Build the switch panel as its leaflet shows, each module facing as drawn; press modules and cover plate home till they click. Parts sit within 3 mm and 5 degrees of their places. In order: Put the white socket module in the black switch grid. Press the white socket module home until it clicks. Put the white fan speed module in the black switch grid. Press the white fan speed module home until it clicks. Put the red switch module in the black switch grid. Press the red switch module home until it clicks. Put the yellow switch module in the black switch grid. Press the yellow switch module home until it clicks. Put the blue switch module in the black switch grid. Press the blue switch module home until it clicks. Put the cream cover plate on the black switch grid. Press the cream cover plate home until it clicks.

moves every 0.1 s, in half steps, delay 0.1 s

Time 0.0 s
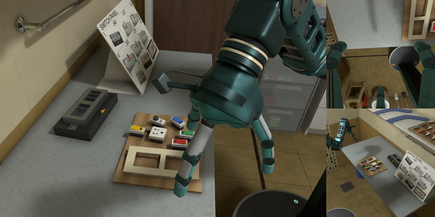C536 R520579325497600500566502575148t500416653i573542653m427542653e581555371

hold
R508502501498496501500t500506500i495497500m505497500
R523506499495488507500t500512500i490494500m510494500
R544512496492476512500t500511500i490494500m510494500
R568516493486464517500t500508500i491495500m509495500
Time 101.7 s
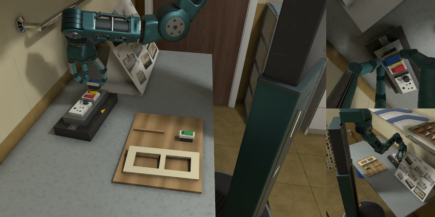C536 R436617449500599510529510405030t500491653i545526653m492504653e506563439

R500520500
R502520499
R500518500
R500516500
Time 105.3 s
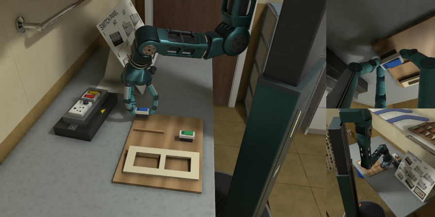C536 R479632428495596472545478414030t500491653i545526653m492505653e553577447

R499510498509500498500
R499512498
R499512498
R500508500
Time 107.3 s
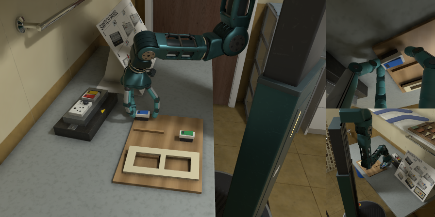C536 R478635428496597476545480413038t500491653i555532653m492504653e551577447

R499500498507500496500
R497498497517500496500
R498496494527500495500
R499494493536500495500
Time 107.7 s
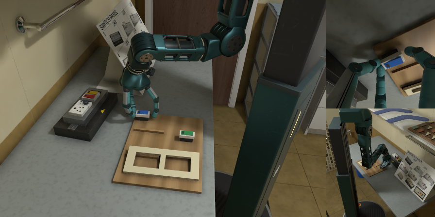C536 R478635427499599487544489411037t500491653i555532653m492504653e547577445

R499494493537500497500
R499496493530500498500
R500498494521500497500
hold
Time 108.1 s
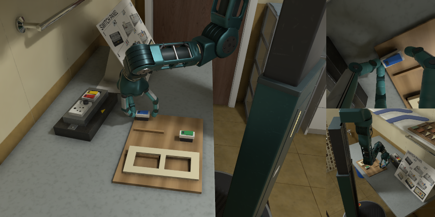C536 R478634427501600509544508411037t500491653i555532653m492504653e542576440

R500500500503500500500
hold
hold
Ri492495500
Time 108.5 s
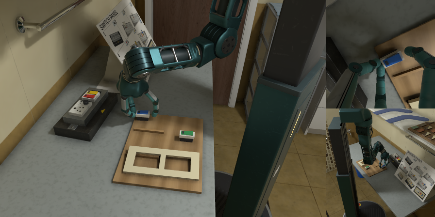C536 R478634427501599510544509411037t500491653i555532653m492504653e541576440

Ri483490500
hold
Ri488493499m500500499
Rt500501499i482490498m501499499
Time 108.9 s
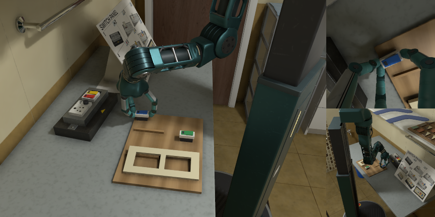C536 R478634427501599510544509411031t500491653i546527653m492505653e541576440

Rt500502498i481489497m502499498
Rt500502497i481489497m503498498
Rt500503497m504498498
Rt500504497m505497498
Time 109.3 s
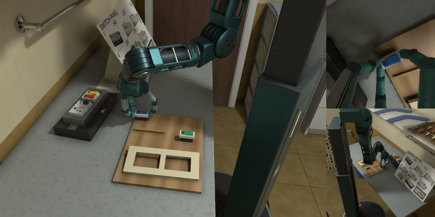C536 R478634427501599510544509411030t500491652i545526653m492505652e541576440

Rt500505498
hold
hold
R500490500
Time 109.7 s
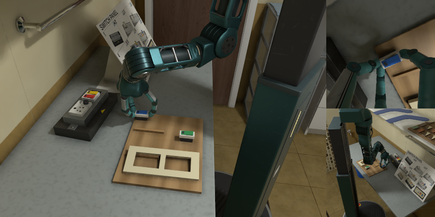C536 R478634427501599510544509411030t500491652i545526653m492504653e541576440

R500480500
R500464500
R498450501501500502500
R490444506498500510500
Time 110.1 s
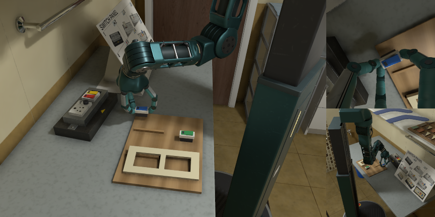C536 R478629427501599510544509411030t500491652i545526653m492504653e541576440

R479448513494502521500
R467458523489504536500
R457468530485504547500
R452474534484504554500
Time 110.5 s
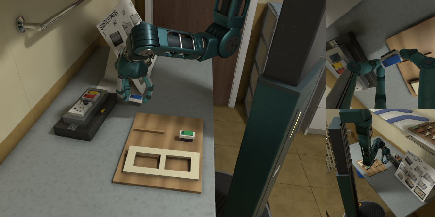C536 R472619430482598505541512409030t500491652i545526653m492504653e545576443

R447478533484506554500
R438476535489508542500
R428474539494508524500
R422472536500510494500
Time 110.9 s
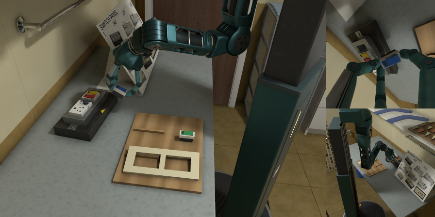C536 R460613437452588498532515407030t500491652i545526653m492504653e553577448

R424478534505510469500
R427488532509510452500
R434502531512508444500
R441516527512506447500
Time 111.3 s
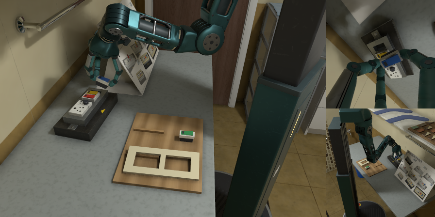C536 R445610444473596504529512405030t500491652i545526653m492504653e532574442

R450526525509504455500
R466526519505504469500
R482520510502502485500
R495512504
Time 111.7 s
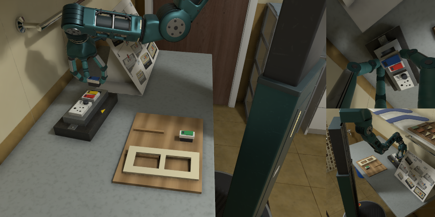C536 R437615449502600509529508405030t500491652i545526653m492504653e507563439

R500504500502500499500
hold
R500498500
R500500500498500501500
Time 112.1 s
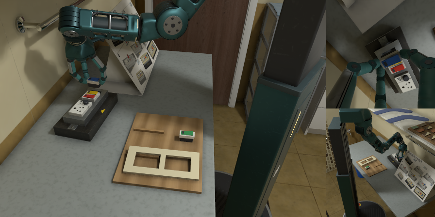C536 R436616449503599510529509405030t500491652i545526653m492504653e505561439

R500506500496500501500
R502512499494500500500
R503516497494502500500
R502518499494502500500
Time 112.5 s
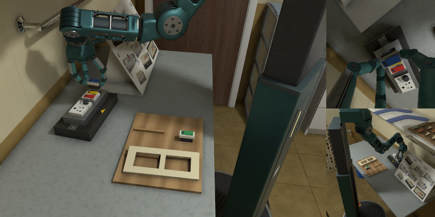C536 R437618449503600507529506404030t500491652i545526653m492504653e505562439

R502516499
R500510500
R500506500
hold
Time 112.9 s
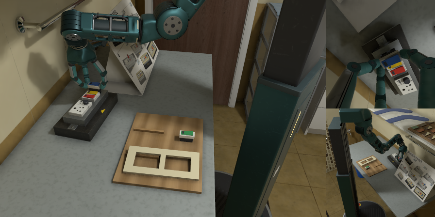C536 R437621449503600505528504404030t500491652i545526653m492504653e505562440

hold
hold
R500500500498500501500
R500504500
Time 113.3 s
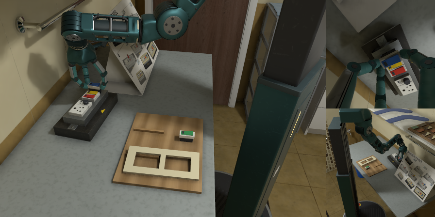C536 R437621449503600505528504404030t500491652i545526653m492504653e505562440

R500508500
R500512500
R500512500
R500512500
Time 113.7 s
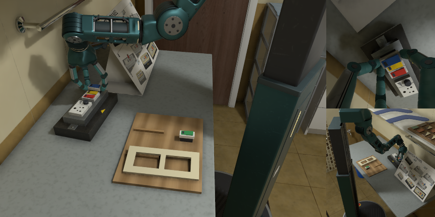C536 R437623449503600505528504404030t500491652i545526653m492504653e505562440

R500512500
R500512500
hold
hold
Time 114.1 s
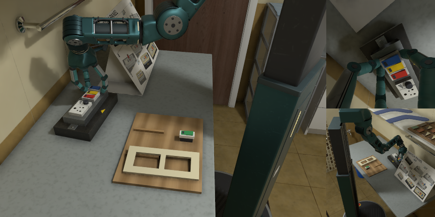C536 R437624449503600505528504404030t500491652i545526653m492504653e505562440

hold
Rt500501502i511506500m501500500
Ri517510499
Rt500501502i520512497m502499499
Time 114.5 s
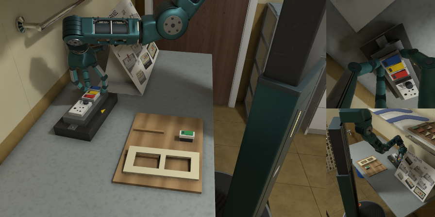C536 R436624449502600504528504404033t500492653i549528653m492504653e505562440

Ri506503499
R503502500t500501499i494497501
Rt500500497i490494501m501499499
Rt500500496
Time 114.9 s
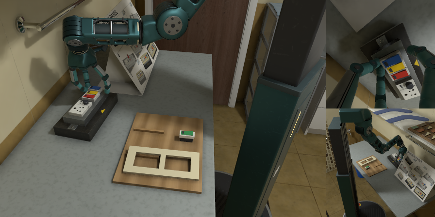C536 R436624449502600505528504404039t500492654i558533653m492504653e505562440

Rt500500495
Rt500501497i498499501
Rt500502500m501499500
Rt500502503m502499500
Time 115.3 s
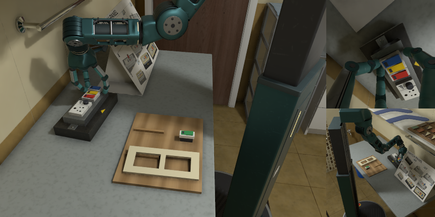C536 R436625449502600504528504404036t500491649i552530653m492504652e505562440

Rt500507502
Rt500508501
R498500501t500505501
R496496501t500503499m501499499
